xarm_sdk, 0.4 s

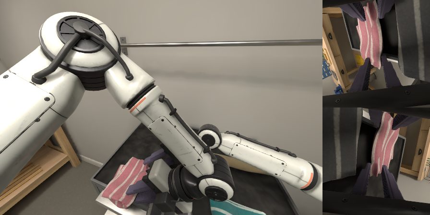R 410 138 998, -8 73 -68, 5 69 72, 28. L 300 145 1008, -1 73 -69, -6 -69 -72, 28. Base. Head 15 28. Camera 158 24 1400, 85 23 -47, 26 -97 0
right.set_servo_cartesian([409.8, 137.5, 997.9, 133.3, -5.3, -179.0])
right.set_gripper_position(187)
left.set_servo_cartesian([299.9, 144.9, 1007.9, -133.6, 2.8, -1.7])
left.set_gripper_position(188)
base.move(0.0, 0.0, 0.0)
head.move(15.1, 27.9)

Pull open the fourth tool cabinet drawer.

right.set_servo_cartesian([408.9, 111.8, 1011.9, 133.4, -5.4, -178.6])
right.set_gripper_position(207)
left.set_servo_cartesian([299.2, 119.2, 1023.8, -134.1, 2.9, -1.7])
left.set_gripper_position(208)
base.move(0.0, -0.1, 0.0)
